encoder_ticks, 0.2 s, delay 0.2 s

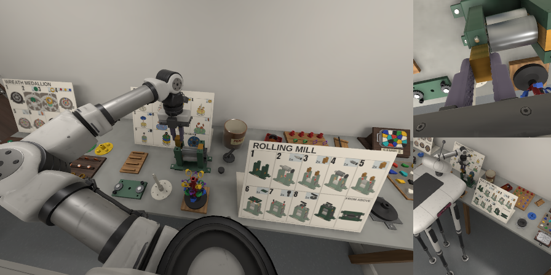R joints -82 105 82 110 69 98 -32, 626 188 1051, -11 0 -99, 3 -100 0, 20. Torso joints 666. Base. Head 9 46. Camera 250 12 1459, 69 10 -72, 15 -99 0
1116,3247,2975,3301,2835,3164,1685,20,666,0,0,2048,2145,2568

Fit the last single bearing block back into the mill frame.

1077,3235,2960,3353,2872,3116,1675,0,666,0,0,2048,2144,2568
